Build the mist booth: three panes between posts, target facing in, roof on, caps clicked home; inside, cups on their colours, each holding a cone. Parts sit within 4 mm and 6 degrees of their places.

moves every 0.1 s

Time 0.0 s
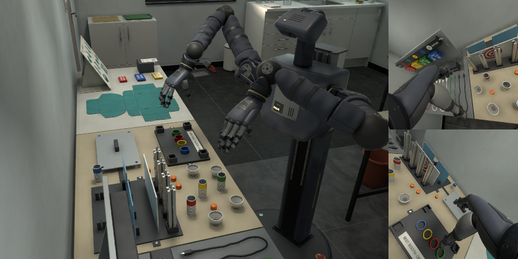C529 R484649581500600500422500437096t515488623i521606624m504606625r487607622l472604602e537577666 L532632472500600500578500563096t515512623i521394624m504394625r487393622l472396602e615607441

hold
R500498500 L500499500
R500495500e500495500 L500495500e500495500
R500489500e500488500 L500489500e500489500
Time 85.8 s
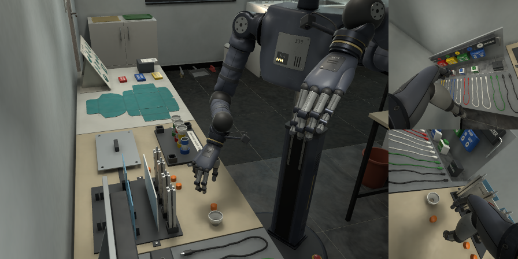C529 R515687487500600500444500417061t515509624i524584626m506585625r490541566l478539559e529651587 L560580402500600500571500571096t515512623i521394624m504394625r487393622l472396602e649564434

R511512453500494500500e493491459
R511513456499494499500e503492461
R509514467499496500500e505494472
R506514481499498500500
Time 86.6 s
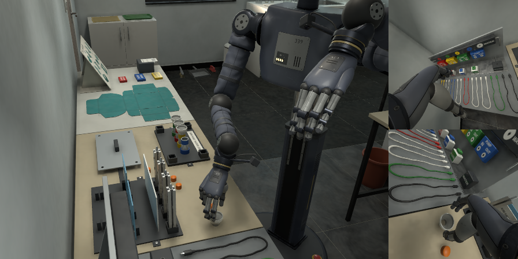C529 R520695466500600500452500413061t515509624i524584626m506585625r490541566l478539559e529647568 L559580403500600500571500571096t515512623i521394624m504394625r487393622l472396602e649564434

hold
R500506501
R499512502
R499515502
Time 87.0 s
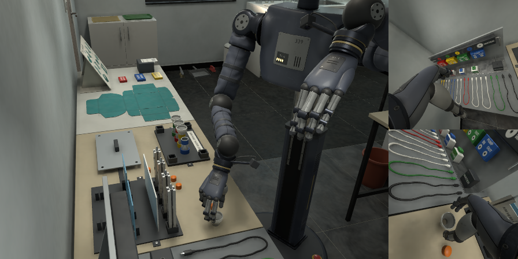C529 R520698466500600500452500413061t515509624i524584626m506585625r490541566l478539559e529648569 L560580402500600500571500571096t515512623i521394624m504394625r487393622l472396602e649564434

R500514501
hold
R500502500
R500500500
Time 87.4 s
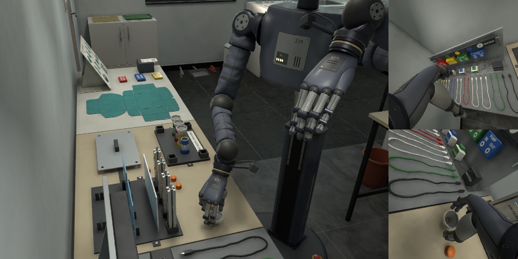C529 R520702467500600500452500413061t515509624i524584626m506585625r490541566l478539559e530648569 L560580402500600500571500571096t515512623i521394624m504394625r487393622l472396602e649564434

Rt500509500i500492500m500491500
Rt500512500i500488500m500488500
Rt500507500i500493500m500493500
Rt500505499m500498499r500500499
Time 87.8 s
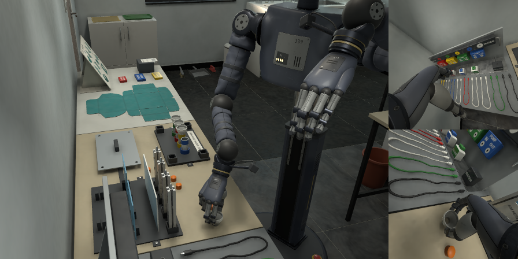C529 R520702467500600500452500413044t515517625i524576626m506576626r490541566l478539559e530648569 L559580402500600500571500571096t515512623i521394624m504394625r487393622l472396602e649564434

Rt501509499i499498499m500498499r500500497l501501498
Rt501511498i499496499m500496498
Ri499495499m500495499r500500497l501501497
Rt500510499i500493499m500494499r500500497
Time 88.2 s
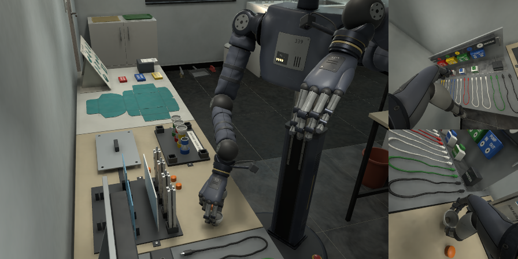C529 R520702467500600500452500413042t515519624i524576625m506576625r490541563l479540557e530648569 L559580402500600500571500571096t515512623i521394624m504394625r487393622l472396602e649564434

Rm500494499l500500498
Rr500500497l500500498
Rt500511498l500500498
R500496501
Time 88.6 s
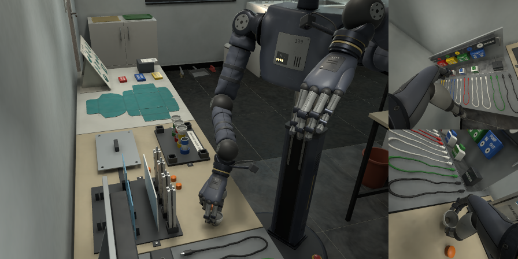C529 R520701467500600500452500413042t515519624i524575625m506575625r490541560l479540554e530648569 L559580402500600500571500571096t515512623i521394624m504394625r487393622l472396602e649564434

R500489502t501511498r500501497l500501498
R497482511500502500500
R494477525500505500500
R491477537500508500500r500501498l500501498
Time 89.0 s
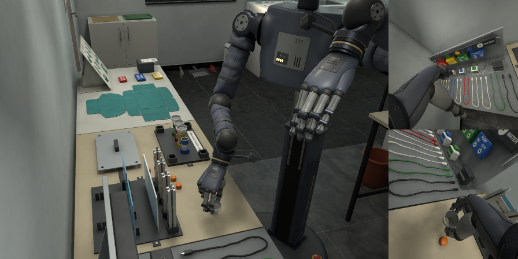C529 R518693474500600500447500415041t515519624i524575625m506575625r490541557l478541552e528649574 L559580402500600500571500571096t515512623i521394624m504394625r487393622l472396602e649564434

R489480544500509500500e490504538
R488483548500510500500e488502541
R487485549500510499500
R487487549501510499500
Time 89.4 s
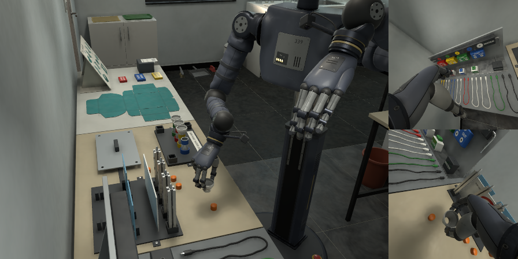C529 R513686495500600499435500424041t515519624i524575625m506575625r490542556l478542551e525651592 L559580402500600500571500571096t515512623i521394624m504394625r487393622l472396602e649564434

R488488550501511500500
R488489551501511500500
R487490551500510500500
R487490550500510500500e499489543
